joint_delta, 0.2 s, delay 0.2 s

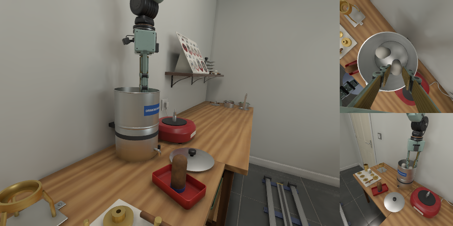R joints 7 40 93 0 48 132, 850 -108 280, 0 -1 -100, 66 -75 0, 45. Torso joints 164. Camera 414 471 372, 44 -86 -25, -88 -47 6

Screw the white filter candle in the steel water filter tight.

R500500501502498830491
